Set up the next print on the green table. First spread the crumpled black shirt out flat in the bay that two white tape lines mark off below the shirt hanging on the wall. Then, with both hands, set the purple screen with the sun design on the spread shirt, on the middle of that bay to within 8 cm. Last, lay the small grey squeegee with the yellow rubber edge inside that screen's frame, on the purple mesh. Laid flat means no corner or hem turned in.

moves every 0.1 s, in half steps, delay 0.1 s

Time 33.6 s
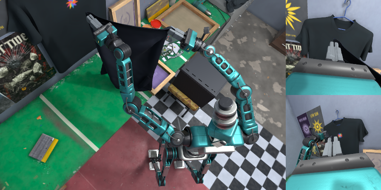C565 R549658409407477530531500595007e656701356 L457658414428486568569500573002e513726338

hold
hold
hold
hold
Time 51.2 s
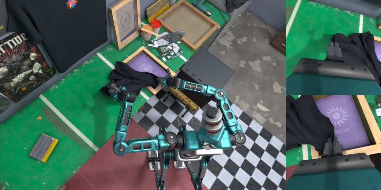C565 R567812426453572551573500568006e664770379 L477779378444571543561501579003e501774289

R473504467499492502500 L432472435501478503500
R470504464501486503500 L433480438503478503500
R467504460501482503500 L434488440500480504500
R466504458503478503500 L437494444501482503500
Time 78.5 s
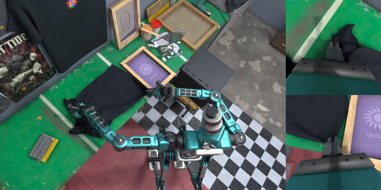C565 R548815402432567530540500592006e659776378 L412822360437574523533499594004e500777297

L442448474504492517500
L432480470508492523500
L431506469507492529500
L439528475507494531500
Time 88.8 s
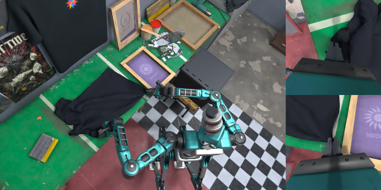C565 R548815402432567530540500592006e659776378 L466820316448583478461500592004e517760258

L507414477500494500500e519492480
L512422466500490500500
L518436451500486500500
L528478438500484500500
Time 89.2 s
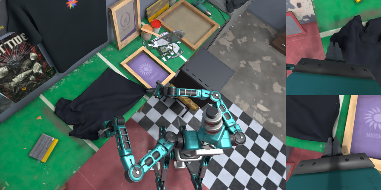C565 R548815402432567530540500592006e659776378 L468803311449583476456499590004e521758254

L535522432500482500500
L531550441500482500500
L525562456500486500500e526516474
L517566470498492499500e513518484
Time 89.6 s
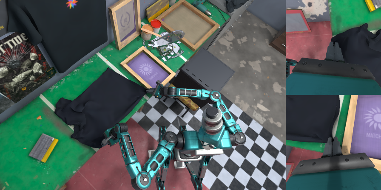C565 R548815402432567530540500592006e659776378 L475807296453583469444499583004e531759244

L512568481498494499500e501518492
L510570487500496500500e496516498
L508566490500496500534
L507538494
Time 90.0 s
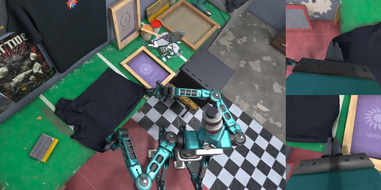C565 R548815402432567530540500592006e659776378 L478823291454583467441500581004e531762243

L503512499
hold
hold
hold
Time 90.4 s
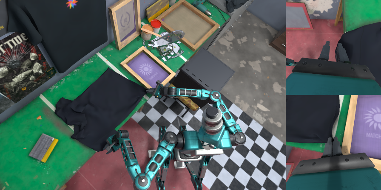C565 R548815402432567530540500592006e659776378 L479826291455583466440500580035e530762243

L500494500
L503466503
L507434505
L508422506
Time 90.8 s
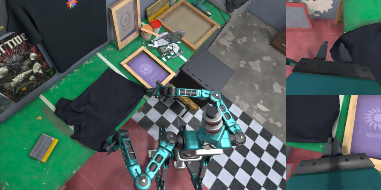C565 R548815402432567530540500592006e659776378 L479821292455583467440500580038e532760243

L508422506e509494495
L508422506e506496496
L508428506e502492501
L505456504500500500500e501490503
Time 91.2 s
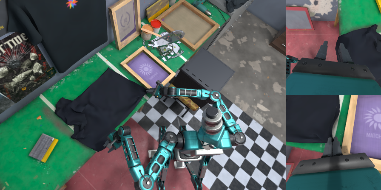C565 R548815402432567530540500592006e659776378 L481803293455583467440499580038e533758243

Le500498500
L498500499
hold
hold
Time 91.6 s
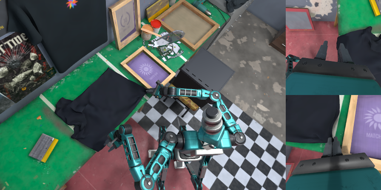C565 R548815402432567530540500592006e659776378 L481800293455583467440499580038e533758243

hold
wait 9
L462504523499514502504
L426510547498528504500
L414514555498532504500
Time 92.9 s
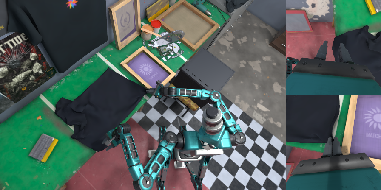C565 R548815402432567530540500592006e659776378 L473801298451582471449499586042e529758246

R500500500 L414512555500532506500
L414512557500532506500
L414510557500534506500
L414510555500534506500
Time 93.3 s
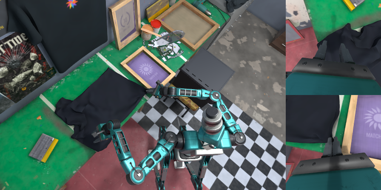C565 R548815402432567530540500592006e659776378 L454803311442580484472498596042e520760254

L416512556500532506500e462522539
L415512558499532508500
L415512558499534508500
L416510556498534506500
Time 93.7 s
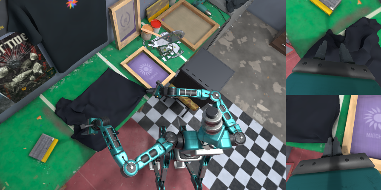C565 R548815402432567530540500592006e659776378 L436806324436577498496499600042e512764264

L416514556498532506500
L420524553500530506500
L424536547500526506500
L439556531500516504500
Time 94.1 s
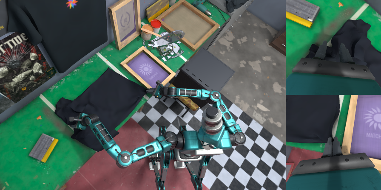C565 R548815402432567530540500592006e659776378 L420810334435575510516500599042e506768273

L458570517501508503500
L478562506
L493548501
L500526500
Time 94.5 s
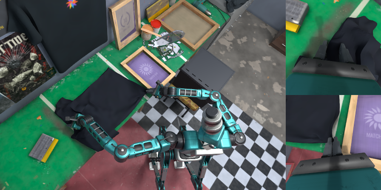C565 R548815402432567530540500592006e659776378 L412824338435574514522500598042e503772282

hold
hold
L500502500500500500490
L500502500500500500490
L500502500498500499490
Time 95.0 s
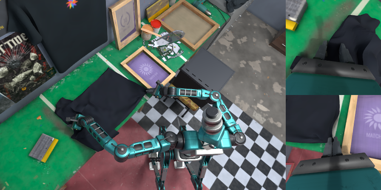C565 R548815402432567530540500592006e659776378 L412826338435574515522500598041e503772282

L498502499498500499490
L498502499500500500490
L500502500500500500490
L501502498500500500490
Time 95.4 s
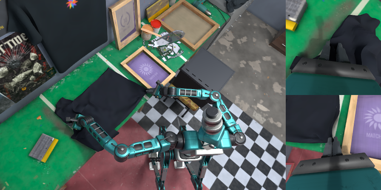C565 R548815402432567530540500592006e659776378 L412826338435574515522500598022e503772282

L500502500500500500490
L500502500500500500493
L499502502500500500494
hold
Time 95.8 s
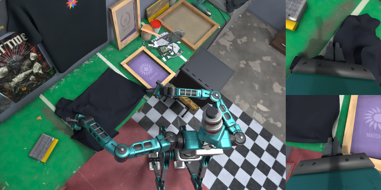C565 R548815402432567530540500592006e659776378 L412826338434574515522500598006e503772282

hold
hold
L500502500500500500490
hold
hold
